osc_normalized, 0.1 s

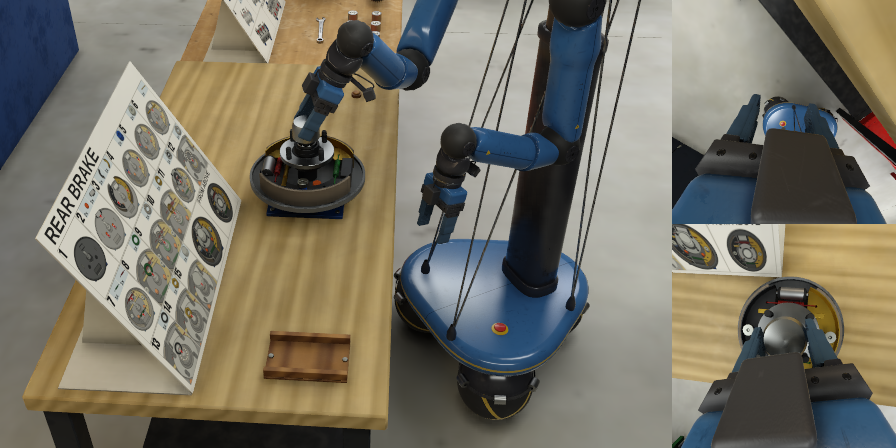R 623 45 1048, 48 -13 -87, -27 -96 0, 59. L 402 244 828, 21 2 -98, 9 -100 0, 65. Base. Camera 1225 1487 2038, -33 -70 -63, -90 43 -1

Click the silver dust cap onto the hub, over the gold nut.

[0.000, 0.001, -0.029, 0.000, 0.000, 0.000, -0.04, 0.000, 0.000, 0.000, 0.000, 0.000, 0.000, -0.38, 0.000, 0.000, 0.000]
